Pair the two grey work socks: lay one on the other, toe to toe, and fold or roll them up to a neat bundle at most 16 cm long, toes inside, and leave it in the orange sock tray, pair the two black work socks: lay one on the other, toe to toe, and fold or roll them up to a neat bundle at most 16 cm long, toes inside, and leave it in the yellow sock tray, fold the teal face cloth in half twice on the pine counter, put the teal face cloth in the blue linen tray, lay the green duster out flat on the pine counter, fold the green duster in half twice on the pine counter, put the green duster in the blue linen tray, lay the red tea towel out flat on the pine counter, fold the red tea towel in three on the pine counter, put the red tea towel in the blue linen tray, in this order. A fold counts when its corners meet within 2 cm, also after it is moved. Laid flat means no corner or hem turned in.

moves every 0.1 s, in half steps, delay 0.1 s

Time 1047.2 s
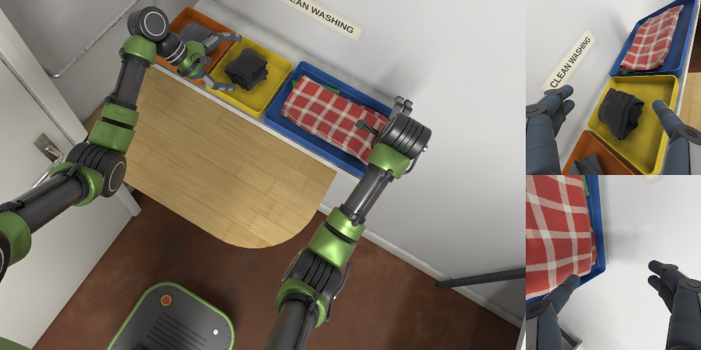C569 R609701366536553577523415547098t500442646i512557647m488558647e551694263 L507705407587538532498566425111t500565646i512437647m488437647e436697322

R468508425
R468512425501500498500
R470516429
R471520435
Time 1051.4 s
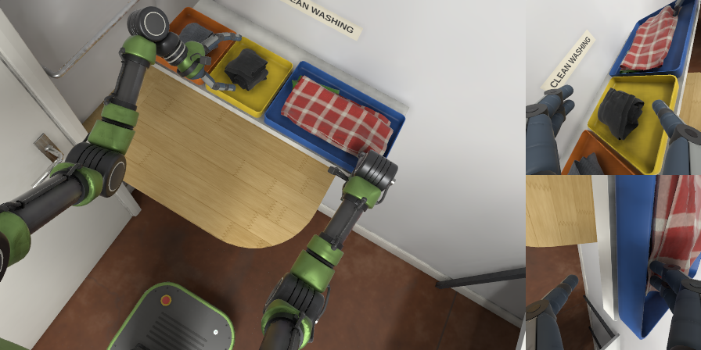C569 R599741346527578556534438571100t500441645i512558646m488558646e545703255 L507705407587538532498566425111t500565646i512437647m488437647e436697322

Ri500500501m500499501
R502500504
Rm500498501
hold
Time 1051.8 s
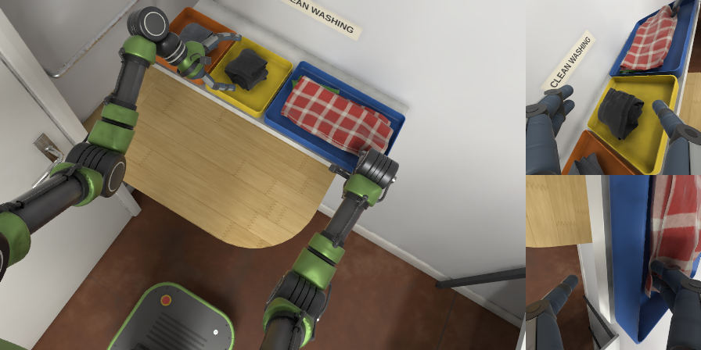C569 R600741347527578556534438571101t500441645i512559647m488559647e546702256 L507705407587538532498566425111t500565646i512437647m488437647e436697322

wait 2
R500496497i500499500
R498492496m500498500
R498484496i500498500
R498476493m500498500
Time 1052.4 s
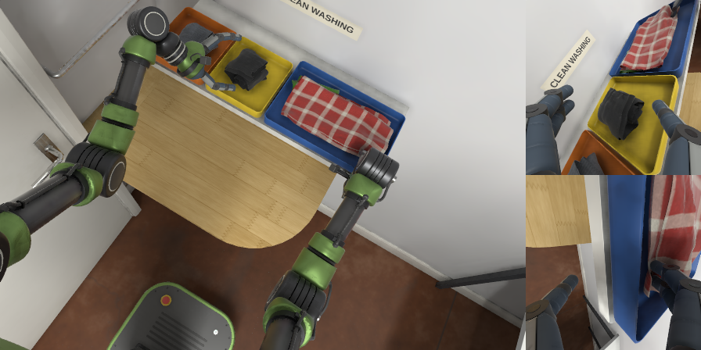C569 R600741347526578556534438571100t500441645i512558647m488558647e546702256 L507705407587538532498566425111t500565646i512437647m488437647e436697322

R496468492i500499500m500499500
R495462491504500498500i500501500m500501500
R495460491508500496500i500501500
R495460491512500494500
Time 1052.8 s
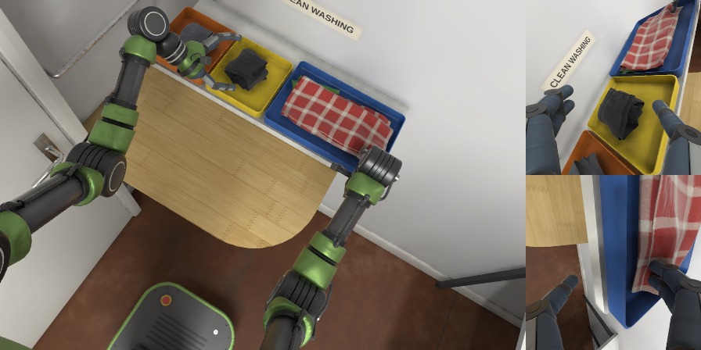C569 R599736347527577557533437570099t500441645i512558647m488557647e545702255 L507705407587538532498566425111t500565646i512437647m488437647e436697322

R495462491513500493500
R495468491513500493500
hold
hold
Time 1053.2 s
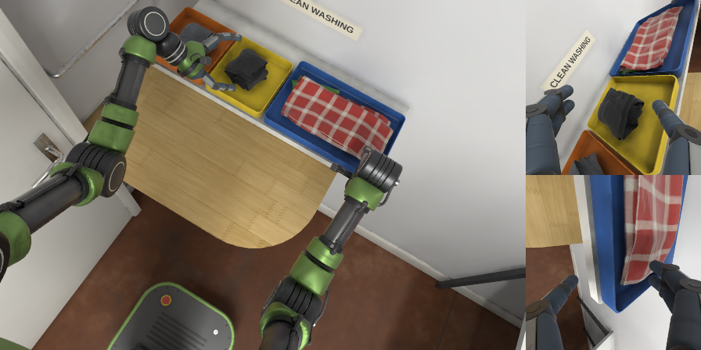C569 R599730346530572562531431565100t500441645i512558647m488558647e544704252 L507705407587538532498566425111t500565646i512437647m488437647e436697322

hold
R500496497
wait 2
R498490496501500498500 L498496496
R498482496504498495500 L498496493
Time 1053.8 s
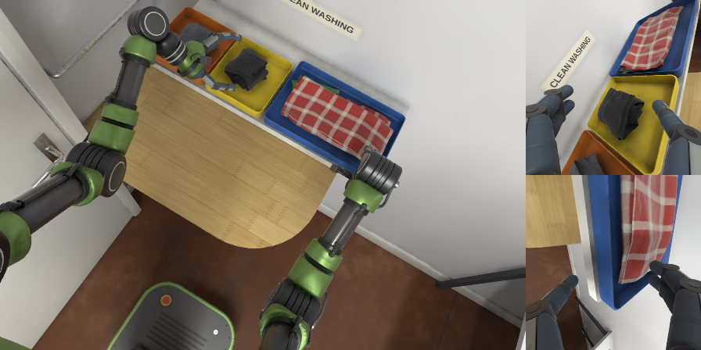C569 R599730345530572563531430565100t500441645i512558647m488558647e544705252 L507705407587538532498566425111t500565646i512437647m488437647e436697322

R497470495506496492500 L496496492
R497460495509494489500 L495498491
R497448495513492484500 L493496489501498498500
R497444495514492483500 L494496488
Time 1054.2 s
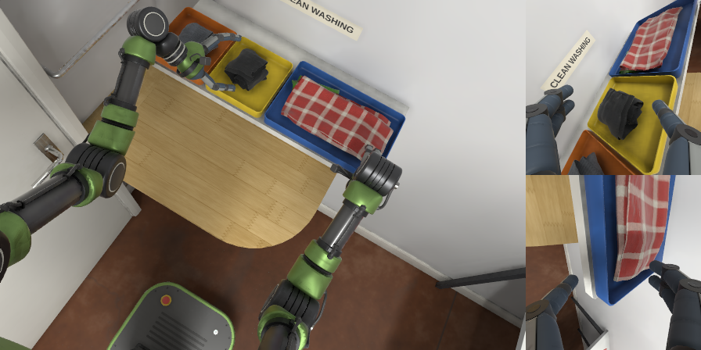C569 R599725345531569566526427563100t500441645i512558647m488558647e542706251 L507705406587538532498566425111t500565646i512437647m488437647e436698321

R497442495515492481500 L493496487
R497442495514490480500t500505500i500496500m500496500 L493496487501498498500
R497446497509488476500t500513500i500488500m500489500 L493498487
R498450499504484473500m500488500 L493496487503498497500
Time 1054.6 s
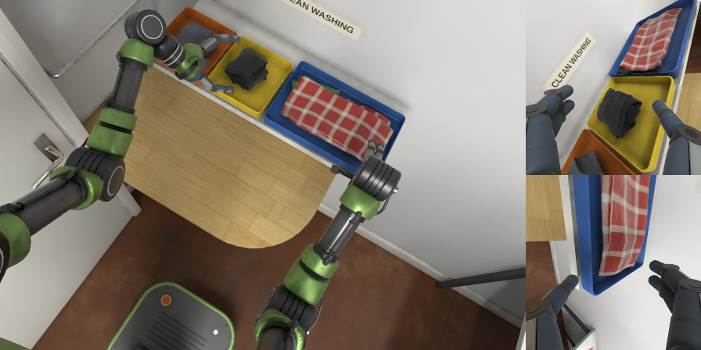C569 R598717345534561572517421559098t500442645i512557647m488557647e541707249 L506704404587538533500567425111t500565646i512437647m488437647e435699320

R500452503498480468500t500512500i500488500m500489500 L494496488
R501452508491476464500t500512500i500488500m500488500 L493496487
R504452514487476461500t500512500i500488500m500488500 L493496487
R506454518486476460500t500512500i500488500m500488500 L493496487501498498500
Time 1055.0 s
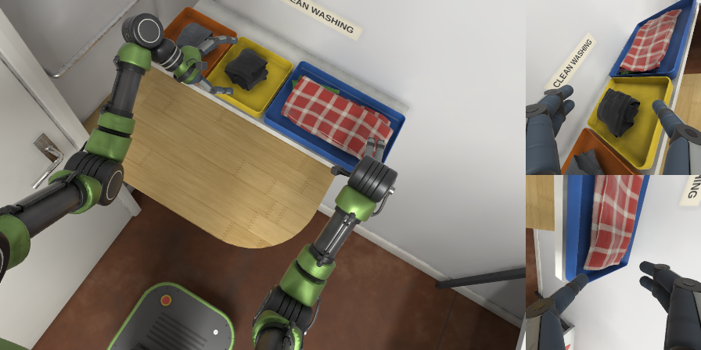C569 R598709346536555575495420560064t500460645i512541647m488541647e540707250 L505704403587536534501567426111t500565646i512437647m488437647e434701318

R506460521486476460500t500503500i500493500m500493500 L493496487
R507464523484474459500t500505499i500496499m500496499 L493496487
R507470523484474459500t500503500i500497500m500497500 L493496487501498498500
R506476521483474461500t500504500i500497500m500497500 L493496487
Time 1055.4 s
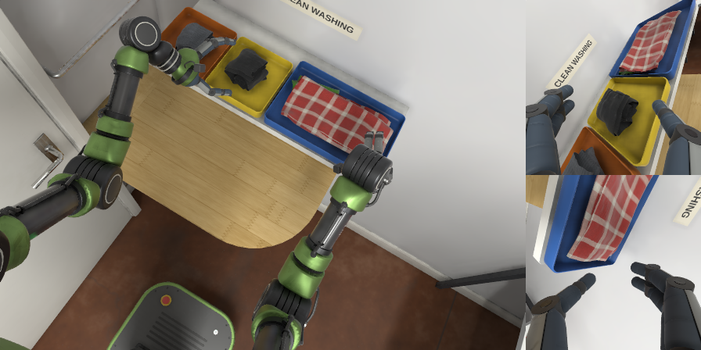C569 R599703349537553576474427564048t500467645i512532647m488532647e539706252 L504704401587536535502568426111t500565646i512437647m488437647e434702316

R506484521482474465500t500509498i500492499m500492499 L494496488
R505488519480472468500t500501500i500499500m500499500 L494496488503500500500
R506492521476470470500t500507499i500494499m500494499 L494496488
R505494522473470473500t500497501i500501500m500501500 L496496486501498498500
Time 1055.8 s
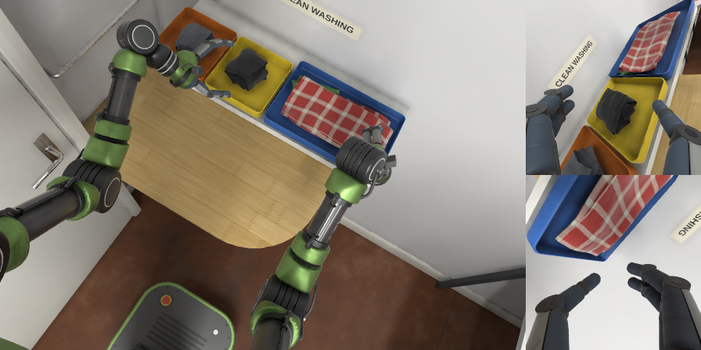C569 R601700353536554576449443564037t500473644i512527646m488527646e539704255 L503703400587535536503568427111t500565646i512437647m488437647e433704314

R505494522473470473500 L496496486501498498500
R505496522472470474500i500502501m500502501 L494496488
R507494523470470473500 L494496488501498498500
R505496522470470473500 L494496488
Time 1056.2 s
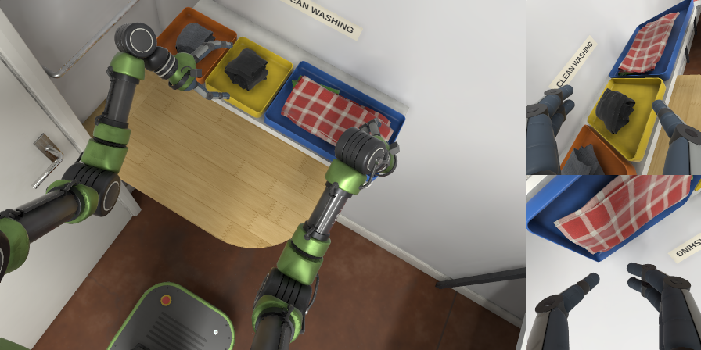C569 R601700357532560573431461561039t500471645i512528646m488528646e539702259 L503703398586534537504569427111t500565646i512437647m488437647e433705312

R505496522470470473500 L494496488501498498500
R505496522473470473500 L494496488
R504496521472470474500 L494496488
R502496520472470474500 L494498488501500498500
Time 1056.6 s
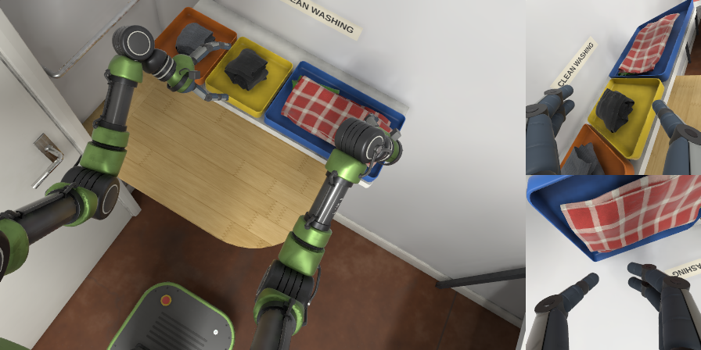C569 R602700361530567568418482554040t500471645i512528647m488528647e540699263 L502702397586533538505569428111t500565646i512437647m488437647e432706311

R500496518472470474500 L494496488503500497500
R499498517472470474500 L494496488
R499496514473470473500 L494496488501498498500
R498496512473468473500 L494496488501498498500
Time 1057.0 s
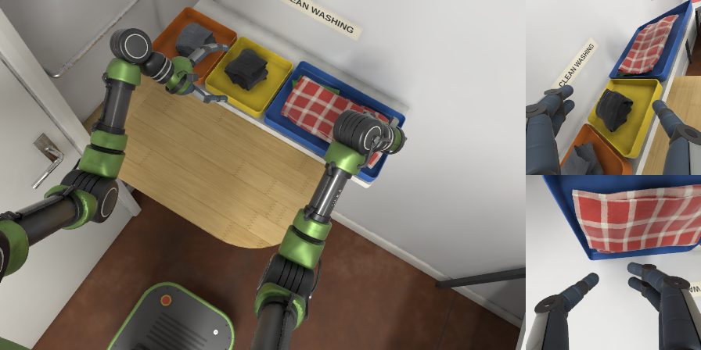C569 R603700364529573562409501541040t500471645i512528647m488528647e540697265 L501702395587532538506570428111t500565646i512437647m488437647e431707309

R498498509472466477500 L494496488
R497498507473464483500 L494496488501498498500
R496498505473462489500 L494496488
R496500505474460491500 L494496488501498498500
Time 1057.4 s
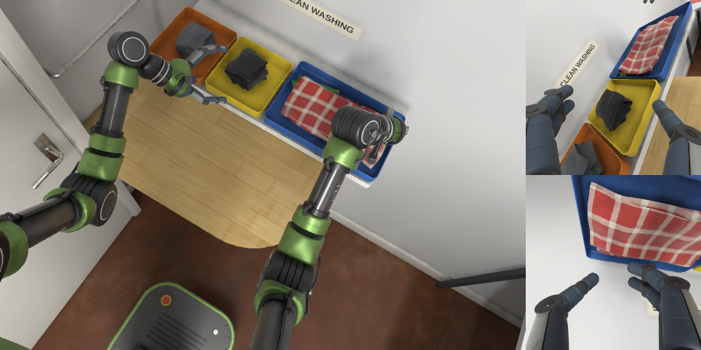C569 R602700366527578557404516524040t500471645i512528647m488528647e540696266 L500702394586531539507570429111t500565646i512437647m488437647e431708308

R496502505475460493500 L494496488
R497504503475460493500 L494496488
R497506503474460494500 L493498487501498498500
R496508505472460493500 L493498487
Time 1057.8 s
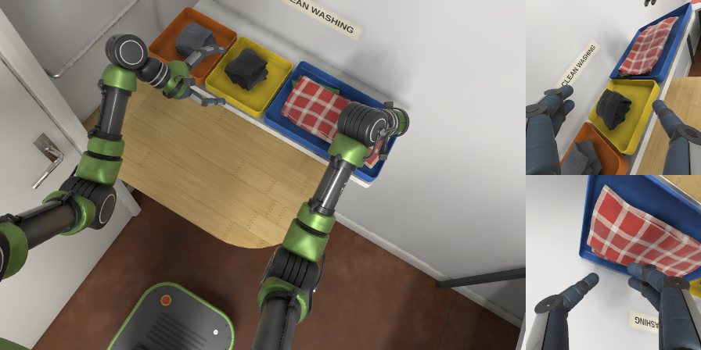C569 R601700367520584550403522501040t500471645i512528647m488528647e542694267 L499702393586531540508570429111t500565646i512437647m488437647e430709306

R496510505472458493500 L493496487
R495510506474458494500 L494494488501500498500
R495514503474458494500 L494496488501500498500
R496512505474460494500 L494496488501498498500
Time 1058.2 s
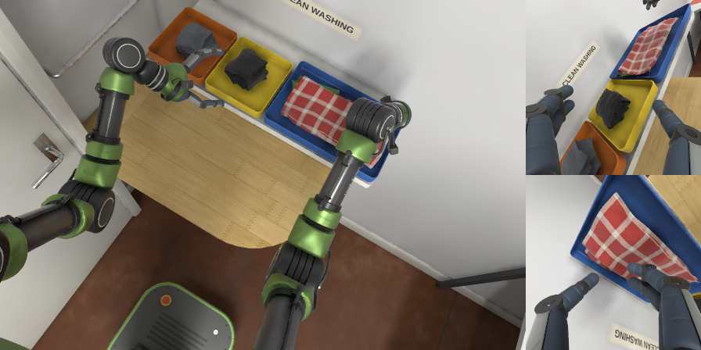C569 R601703368512591539407524473040t500471645i512528647m488528647e544691270 L498701391586530541509570430111t500565646i512437647m488437647e430710304

R495516503474460494500 L494496488
R495516503474460494500 L493496487501498498500
R495516503474458494500 L493496487
R495518503474460494500 L494496488503498497500
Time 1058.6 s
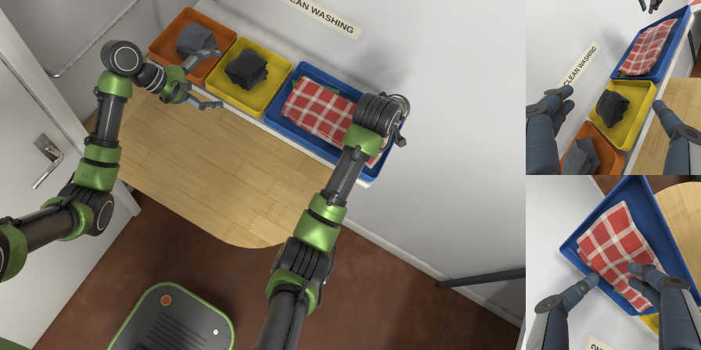C569 R600705369508596527416521450040t500471645i512528647m488528647e546688272 L498701389586529542510571430111t500565646i512437647m488437647e429711302

R495516503475462493500 L494496488
R495514503479466494500 L496498489
R494512501483472496500 L496498489
R496510499487480497500
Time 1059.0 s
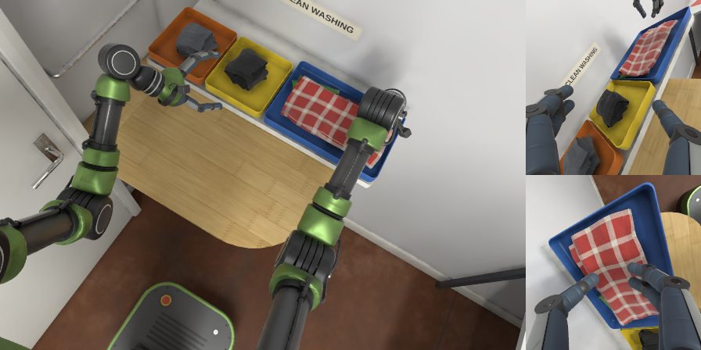C569 R599708370507598517427517433040t500471645i512528647m488528647e547685274 L497701388586528543512571431111t500565646i512437647m488437647e429712301

R497506497491488498500
L498498496
hold
R500498497
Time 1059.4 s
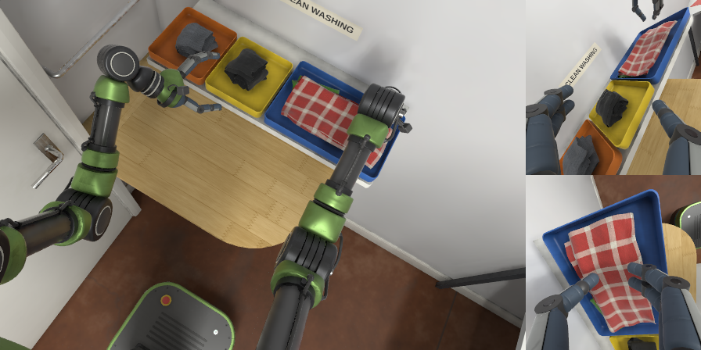C569 R599709370507599512434513426040t500471645i512528647m488528647e548683275 L497701387586528543512571431111t500565646i512437647m488437647e428712300

hold
hold
B503500500
B512500500
B524500500
